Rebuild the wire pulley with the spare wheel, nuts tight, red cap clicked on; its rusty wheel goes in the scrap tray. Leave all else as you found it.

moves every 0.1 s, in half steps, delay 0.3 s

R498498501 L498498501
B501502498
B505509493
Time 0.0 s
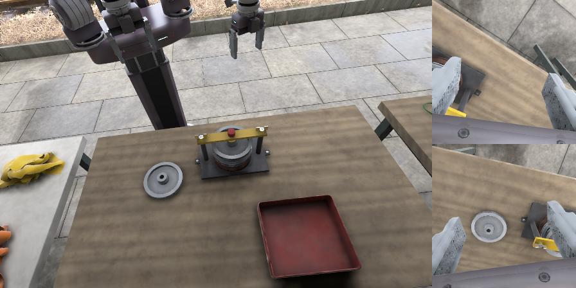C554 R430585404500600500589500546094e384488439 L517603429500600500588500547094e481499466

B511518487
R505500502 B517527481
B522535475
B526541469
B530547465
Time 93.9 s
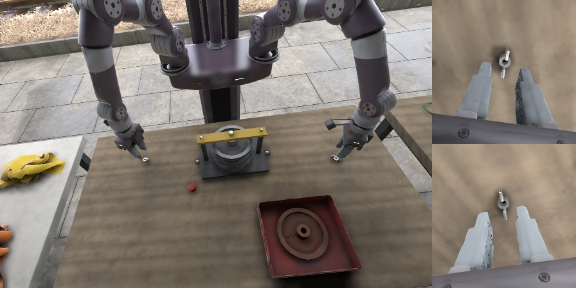C554 R409663364500600500534500594030e422544395 L598662355499600500533500594030e573555397

hold
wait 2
R498500501 L496498502
hold
hold
R499498503
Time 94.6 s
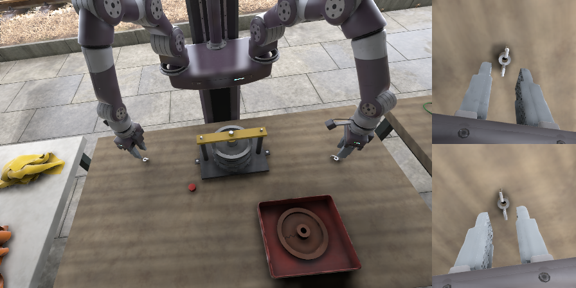C554 R409663364500600500534500594030e422544395 L598662355500600500534500594030e573555397

hold
R499504503 L501506502
R501522502 L501522502500498500500
R501536502 L501536502500496500500
R500540500 L501540502
R498536501 L499536503
R499524503 L499522503
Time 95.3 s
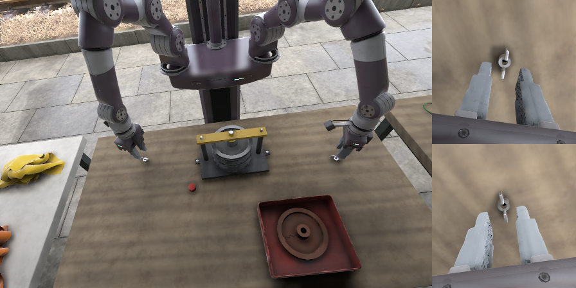C554 R409666364500600500534500594030e422545394 L598664355500600500534500594030e574557396

R499510503 L499510503
hold
hold
R500498500500500500470 L499498503500500500470
hold
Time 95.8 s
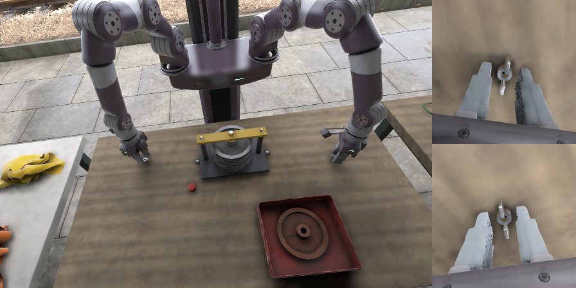C554 R409674364500600500534500594030e420551390 L598673355500600500532500595030e575562394

hold
hold
hold
hold
R499486503 L499484503
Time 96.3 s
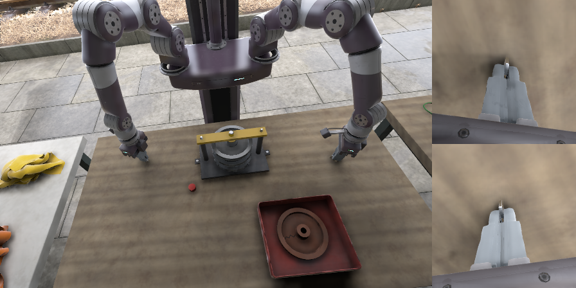C554 R409674364500600500534500594003e420552390 L598673355500600500532500595003e575562394

R502470504 L496468502
R510454502500502500500 L480456505500502500500
R521442501500504500500 L458452510500506500500
R538434501500506500500 L437446513500508500500
R555434499500508500500 L422442514500510500500
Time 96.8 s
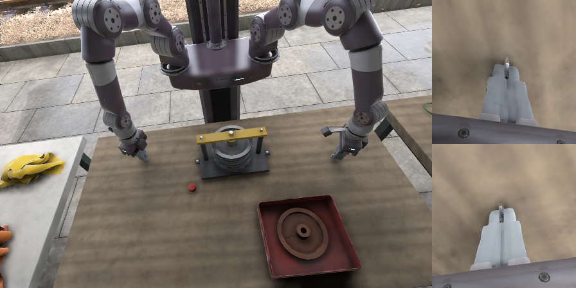C554 R409672364500600500534500594003e421549391 L598671355500600500532500595003e574560395

R570436497502510499500 L416442515500510500500
R577440498501510497500 L412446517501510502500
R579446497499510498500 L412448517501510502500
R581450496499510498500 L410450517501510502500
R583454497501508497500 L410450516501510502500
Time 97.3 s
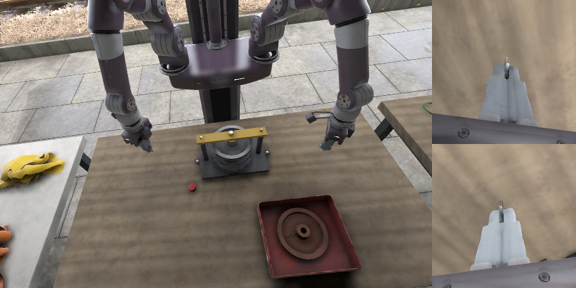C554 R421654363499600500540501592003e432537399 L581655358501600499539501592003e562545400

R586456498501508497500 L410450516501510502500
R588456497501510497500 L410452516501510502500
R587458495501510497500 L410452517501508502500
R587458495501508497500 L410452516501510502500
R585462496502508499500 L411454515501510502500
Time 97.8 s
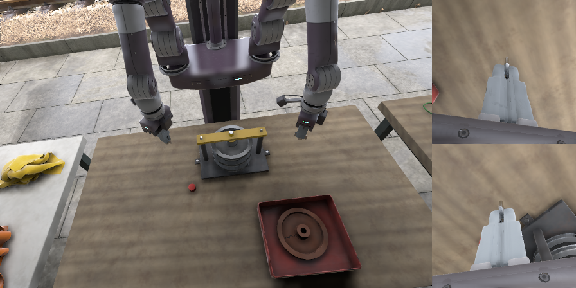C554 R444641362499600499548501588003e444529407 L557642362501600499548501588003e547533408

R576466496500508500500 L422458514503508501500
R562472498499506498500 L437466513501506502500
R544480498499504498500 L453474510501504502500
R530486498501504497500 L468482507501504502500
R515492499 L483490502
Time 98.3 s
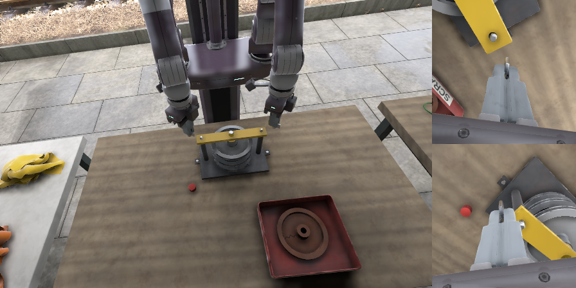C554 R466630360499600500555501583003e453526412 L533630366501600499555500584003e536526417

hold
R501498502
hold
R502502504 L499502503
R503516505 L498516501
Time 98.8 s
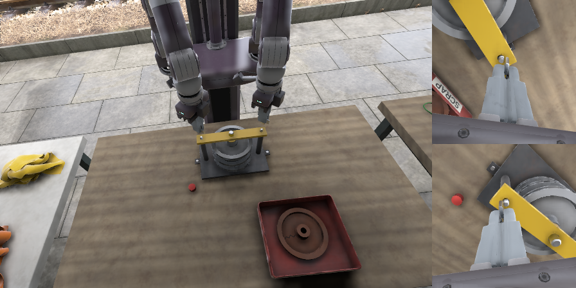C554 R473627360500600500557500582003e456526412 L526626367500600500557500582003e533525420

R503532505 L498532496
R502532504 L498532496
R500522504 L499522498
R500512504498500501500 L499514503
R500508504 L500508504
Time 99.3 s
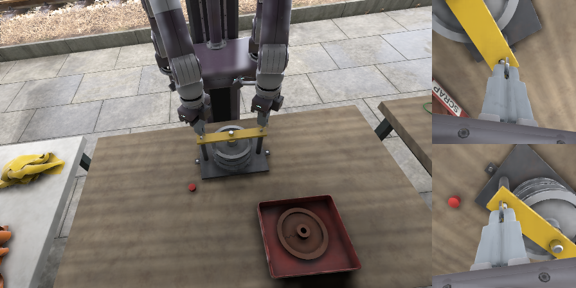C554 R474631360500600500557500582003e456527411 L526630366500600500557500582003e533526417

R499508503 L500506504
R499508503500506500500 L501506502500506500500
R501506502502542499500 L500504500500542500500
R501502502502580499500 L501502502500582500500
R501502502499598498500 L501502502500600500500
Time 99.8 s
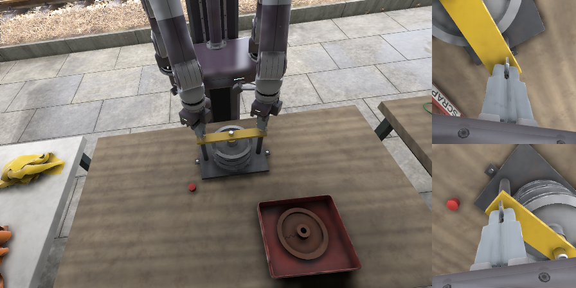C554 R474635360499600499558501582003e457529409 L525634366500600500558500582003e533528415

R501502502499602498500 L500502500500602500500
R501502502500604500500 L500502500500602500500
R499502503500596500500 L500502500500594500500
R499498503499560498500 L498498501500560500500
R499496503499522498500 L498494501500522500500
